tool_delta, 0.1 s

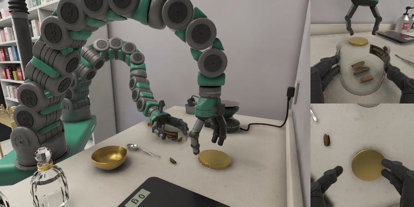R 150 261 505, 0 100 0, 81 0 59, 78, tips 0 -48 145, 12 46 146, -12 47 146. L 65 292 661, 46 24 -85, -88 0 -47, 85, tips 0 51 146, 12 -51 147, -12 -50 147. Camera 317, -1 25 97, 100 3 0

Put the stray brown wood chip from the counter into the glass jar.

R513483499500500504485t500504500i500487487m500487488 L500500500500500500485t500467495i500526498m500526498
